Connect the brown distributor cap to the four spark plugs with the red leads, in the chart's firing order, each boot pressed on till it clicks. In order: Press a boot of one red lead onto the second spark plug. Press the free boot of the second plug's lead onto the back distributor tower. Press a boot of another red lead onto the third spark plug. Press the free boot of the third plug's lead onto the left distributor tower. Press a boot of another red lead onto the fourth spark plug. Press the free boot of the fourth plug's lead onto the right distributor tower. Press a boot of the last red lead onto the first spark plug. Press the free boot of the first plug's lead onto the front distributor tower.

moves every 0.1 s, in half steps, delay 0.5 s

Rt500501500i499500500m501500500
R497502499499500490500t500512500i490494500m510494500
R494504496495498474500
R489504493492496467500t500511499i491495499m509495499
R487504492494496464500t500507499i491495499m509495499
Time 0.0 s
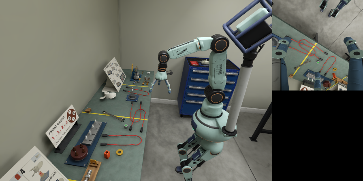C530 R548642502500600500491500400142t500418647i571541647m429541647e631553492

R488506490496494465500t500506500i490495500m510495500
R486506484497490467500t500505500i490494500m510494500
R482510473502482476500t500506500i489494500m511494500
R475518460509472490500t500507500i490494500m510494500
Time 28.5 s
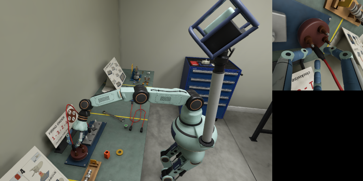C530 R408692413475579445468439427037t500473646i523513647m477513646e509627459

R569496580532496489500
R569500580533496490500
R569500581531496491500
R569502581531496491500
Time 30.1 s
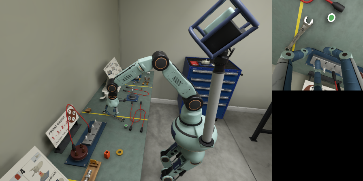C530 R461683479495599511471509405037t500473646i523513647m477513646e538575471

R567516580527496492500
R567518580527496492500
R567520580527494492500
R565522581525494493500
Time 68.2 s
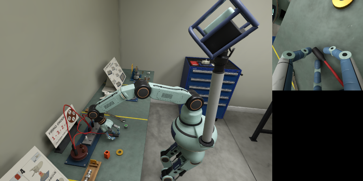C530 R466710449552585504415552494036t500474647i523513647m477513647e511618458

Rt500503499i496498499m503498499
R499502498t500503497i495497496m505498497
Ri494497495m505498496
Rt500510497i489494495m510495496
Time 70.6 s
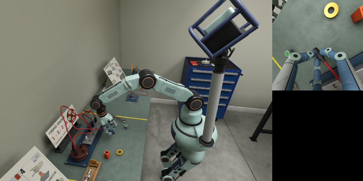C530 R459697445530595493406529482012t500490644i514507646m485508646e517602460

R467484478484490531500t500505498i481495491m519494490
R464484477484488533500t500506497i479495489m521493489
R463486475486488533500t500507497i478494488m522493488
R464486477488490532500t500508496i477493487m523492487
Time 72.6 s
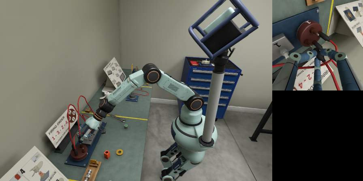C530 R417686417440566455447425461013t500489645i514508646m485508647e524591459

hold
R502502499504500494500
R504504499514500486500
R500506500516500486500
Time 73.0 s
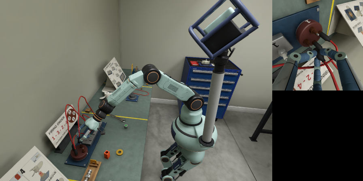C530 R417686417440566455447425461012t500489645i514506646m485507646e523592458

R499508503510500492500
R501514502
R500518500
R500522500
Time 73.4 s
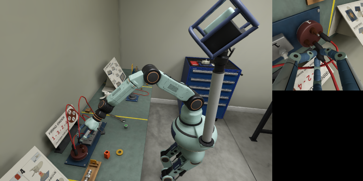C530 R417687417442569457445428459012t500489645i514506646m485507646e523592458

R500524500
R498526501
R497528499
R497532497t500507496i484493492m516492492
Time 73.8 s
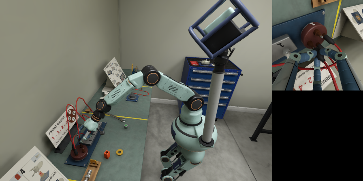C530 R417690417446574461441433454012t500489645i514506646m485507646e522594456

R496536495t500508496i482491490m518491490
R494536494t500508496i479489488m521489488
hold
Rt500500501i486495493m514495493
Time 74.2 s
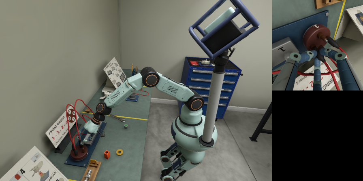C530 R417694417445574461442433454012t500490645i514507646m485508646e521596456

Ri485494492m515495492
hold
Rt500496503i489497496m510498496
Rt500494505i493499498m507500498
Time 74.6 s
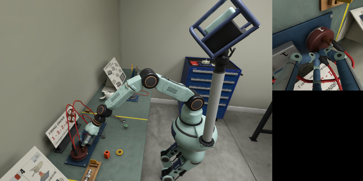C530 R418698418445574461442433454004t500497640i513504645m487504645e520599456

R491514493t500493505m506500498
R494504494t500490504i498502499m501503499
R496496495t500485503i505507501m495507501
R497492497t500483502i509509501m491509501
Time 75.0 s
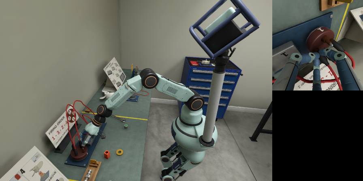C530 R418698418445574461442433454004t500497640i513504645m487504645e520599456

R499488498i510510501m491510502
R503490501i507506501m493508502
R506488504i503502500m495506501
R512480509
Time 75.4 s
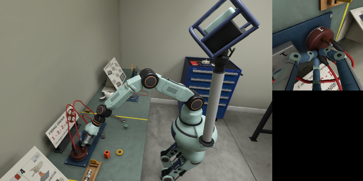C530 R418698417446574461441433454011t500489645i514504645m485504645e520599456

R520472514
R529462522
R537452533499502498500
R540444552494508494500m500499500
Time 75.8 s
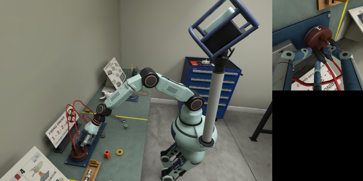C530 R418696417446574461441433454037t500474646i523513646m477513647e520597456

R538444569488512491500m502498500
R538456588486518490500m502497499
R539470597488520491500m502498500
R536478600491522493500
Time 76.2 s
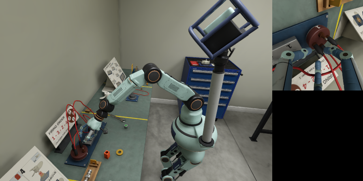C530 R423688421445574461441433454039t500474646i523513646m475516647e524591458

R536484600491522493500
R536488602491522493500
R534490602491524493500
R534490602491524493500
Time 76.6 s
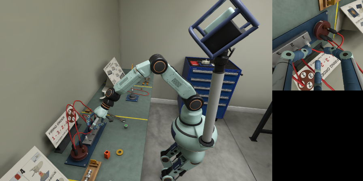C530 R431677438445574461433433467037t500474646i523513646m476514647e534579466

R534492602490524495500
R533494603490522497500
R533496603492522496500
R533498603492524496500
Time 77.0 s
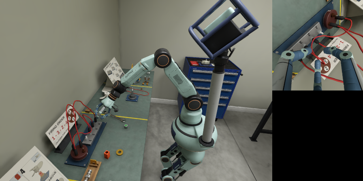C530 R439673460443574465426435484037t500474646i523513646m477514647e541572474

R532498601490524497500
R533498603490524497500
R533498603491524499500
R533500603491526499500
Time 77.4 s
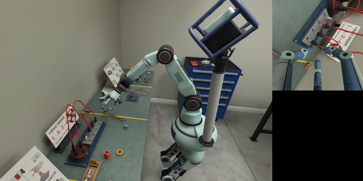C530 R446672483439573470423437503037t500474646i523513646m477514647e547569481

R533500603491526499500
R531500604492526501500
R533502603492524501500
R533502605492524501500
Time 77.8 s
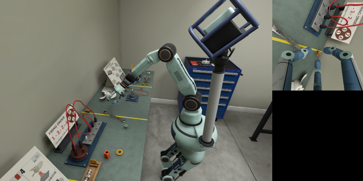C530 R453671506436573476424439521037t500474646i523513646m477514647e551568489

R530502602490524501500
R531504604490526501500
R531504604492526503500
R531506604492526503500
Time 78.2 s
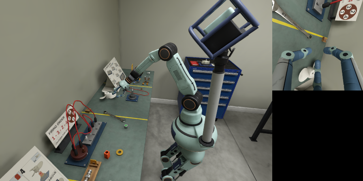C530 R460671529432571483430441540037t500474646i523513646m477514647e553569496

R532508601492526503500
R532510601492526503500
R531512604493526505500
R530516602493524505500
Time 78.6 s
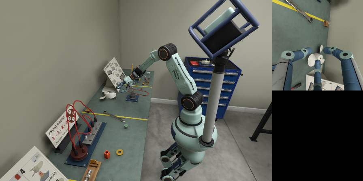C530 R467672553428569491439445557037t500474646i523513646m477514647e555572506

R530518602493526505500
R527520601493526505500
R527524601493526505500
R527530599493526505500
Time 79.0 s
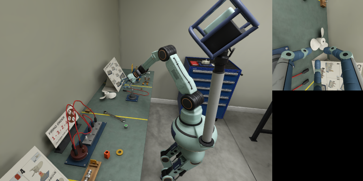C530 R474673576426567501453447571037t500474646i523513646m477514647e557576516

R527538599493526505500
R525546593493526505500
R523556587493526505500
R516570575493524505500
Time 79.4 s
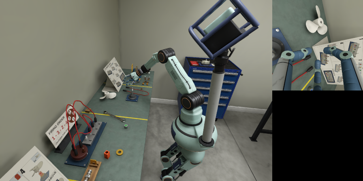C530 R481678599425565511469451581037t500474646i523513646m477514647e559584527

R511576560492524503500
R502572535492520503500
R497556516494514502500
R497530503
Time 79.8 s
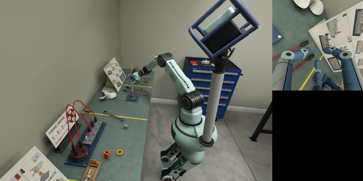C530 R486687620426564521487456589037t500474646i523513646m477514647e560596538

R499510498
R500500500
R500500500
R494504502
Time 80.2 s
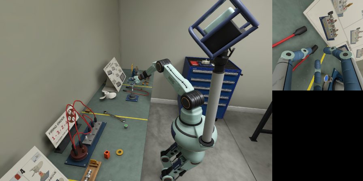C530 R488702631429564528502461592037t500474646i523513646m477514647e560611546

R477512513501498504500
R467524520502496506500
R476536515501498504500
R487532507
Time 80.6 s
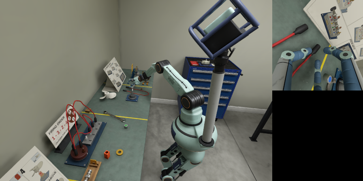C530 R488705632429564529503462592037t500474646i523513646m477514647e559614547

R496516501
Rt500499501
Rt500498501
Rm499499500
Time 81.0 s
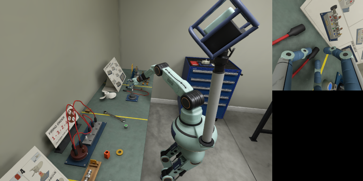C530 R483708635427562529503461592037t500474646i523513646m477514647e558620549

R500508500t500506501i493496500m507495500
R500512500t500510501i490495500m510493500
R501514502t500510501i490494500m510493500
R499512503t500501499i496498498m504496498
R498512501t500503497i493496495m508492494
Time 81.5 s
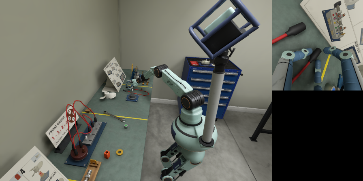C530 R483711635427562529503461592035t500476646i523513646m478514647e557625550

Rt500508495i489494493m514488490
R501512502t500508496i489494493
Ri491495495
Rm513488491
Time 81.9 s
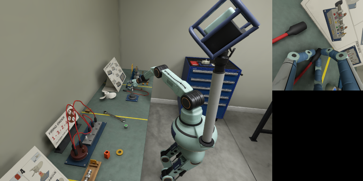C530 R483712635427562529503461592018t500485646i514508647m485512648e557626550

hold
hold
R502490499501498496500t500509496i488494494m515486490
R503466497504496492500t500511495i486493492m517485488
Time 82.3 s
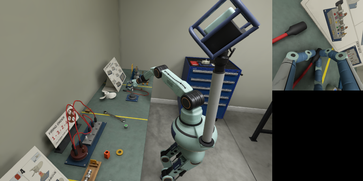C530 R482712635426561529503461592014t500485644i512506643m486511646e557626550

R504432492507494489500t500509496i491496495m514486490
R506412487505490485500t500508496i498499499m512489492
R507400485507488483500t500509495i498499499m513488491
R509396484510488481500t500511494i496498498m515487489
R510392481510488481500t500513493i494497497m517486488
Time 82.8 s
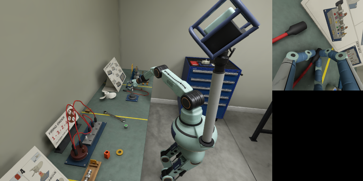C530 R483712635427562529503460592013t500485644i510506643m486511646e557625550

R512392479510488480500t500514493m518485487
R511394477510486480500
R511392477510486480500
R513392476510486481500
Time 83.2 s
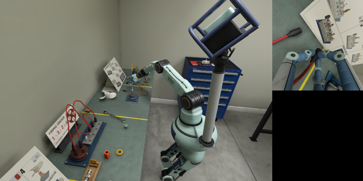C530 R484691632432568527491455589012t500484645i507504641m485510646e558606543

R513392476510486481500
R512394474512486481500m517484487
R512394474512486481500
R510396469510486481500
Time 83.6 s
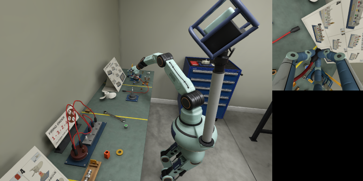C530 R486671628439574527477451584011t500484645i507504641m486509646e560595537

R508398463510486480500
R505402456510488480500
R502406446510486481500t499514493i496496498m517483487
R500412434510486481500
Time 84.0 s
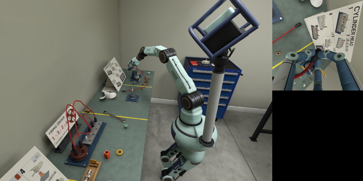C530 R490647623447580528462448576011t500484645i507504641m486509646e562584529

R497418425508486480500t499513493i498498499m515484488
R492428418508486480500t499515492i497497498m517483487
R489436415508486480500t499515492
R487444409506484481500t499515492
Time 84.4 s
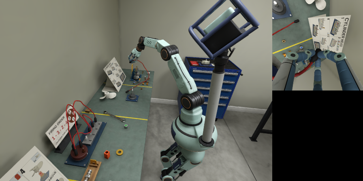C530 R492625615456585530447449567011t500484645i507504641m485509646e563577521

R485450404506484481500t499516492i498497499
R483458400506484481500
R480466397503484480500t499516491m518483486
R478472397503484480500t499515491i498497499
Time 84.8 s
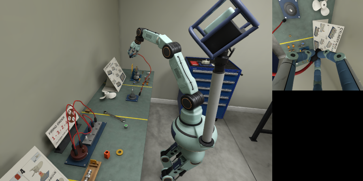C530 R491607599465588532433452557011t500484645i507504641m485508646e563569510

R478476397506484481500t499515492
R478482395506484481500t499512493i502499501m515485488
R477486394504484482500t499510495i506501503m513486491
R475490394505484483500t499513493i503500501m514485489
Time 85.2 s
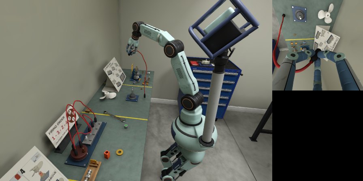C530 R488595579474590534421460546011t500484645i507504641m485508646e564564498

R475494394505482483500t499515492i499499499m516484488
R475496394504482482500t499517491i494497496m518483486
R473498395504482482500t499515492i496498498m516484488
R471502396503482484500t499515492i495497497m518483486
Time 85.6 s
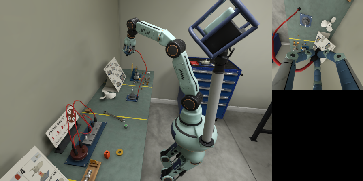C530 R484590556483592535410471533011t500484645i507504642m485508646e563561488

R471504396503482484500t499513494i499500501m515485489
R473508395505480485500t499515492i497499499m517483487
R473510395506478487500t499516491i496498498m518483486
R473512395507476489500t499512494i502502501m512486491
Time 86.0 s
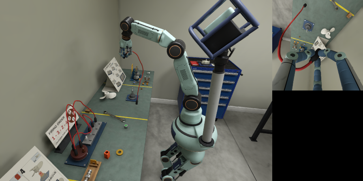C530 R478588529491592538403483518013t500484645i510504642m485508645e561560479

R471514396507474489500t499511495
R469518396507470491500t499511494
R470522398509468495500t499512494
R471526400509466497500t500506497i498500498m508493495
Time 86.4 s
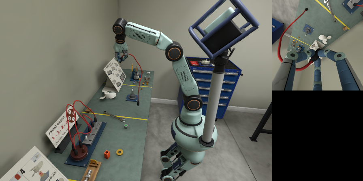C530 R473589509496591541400493505013t500484645i509504643m485508645e557562474

R471530402509466497500
R470538404508464499500i500501500m507492495
R468542410508464499500t499506497i502501501
R469548413508462499500t499508496i499499500m509490494
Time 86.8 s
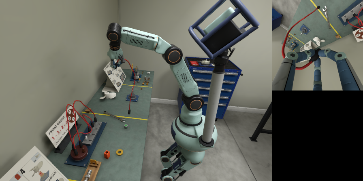C530 R466592485494589545401501485014t500483645i511505643m485508645e552564465

R469556418508462499500t499507498i501500501m507492496
R467566425508464497500t499508497i497499499m509492495
R465574432508464497500t499509496i497498498m510490494
R467582444508464497500t499511495i494497497m512489493
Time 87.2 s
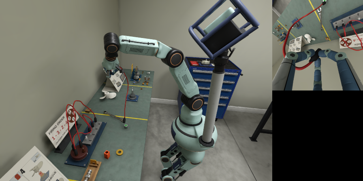C530 R460599464483586549409505460014t500483645i510505642m485509645e551566457

R469590454508464497500t499512494i493496496m514487491
R469598466508464497500t499513493i492495495m515486490
R469600479508464497500t499515492i491495494m517485488
R470604487507464495500t499515492i492495495
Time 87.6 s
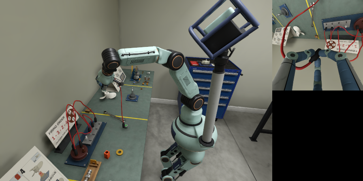C530 R452611445471582548423510437015t500483645i511506643m485509645e550568451

R472606493507464495500t499515492i494496496m518485488
R471604496505464496500t499515492
R469604496505464496500
R465602498507462495500
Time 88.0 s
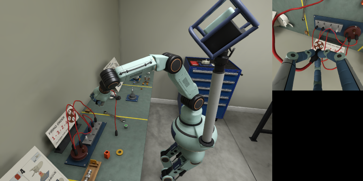C530 R445630435460580544443516419012t500484645i508504642m485509645e547571447

R465594498505466496500
R478556499502480499500t499515492i495496498
R492518501t499515492
R501500502500498500500t499513493i499498499m515487490
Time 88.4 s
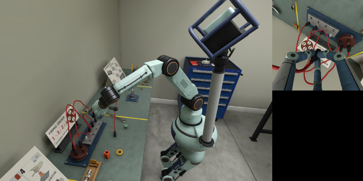C530 R437657432451580535471523407011t500484645i507503641m485509645e540576446

Rt499511494i503500501m513489492
Rt499511494
R498502501t499511495
R484530502502488499500t499510495m512487492
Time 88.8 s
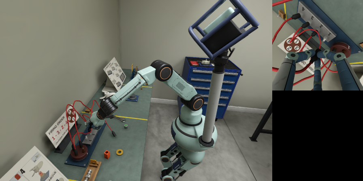C530 R431673431447580528490527404011t500484645i507503641m485509645e535581446

R463568503506474498500
R453576506506470498500t499511494i498499499m513486491
R456558507504474499500t499513494i495498498m515485490
R473530508503486501500t499514492i493497496m517484488
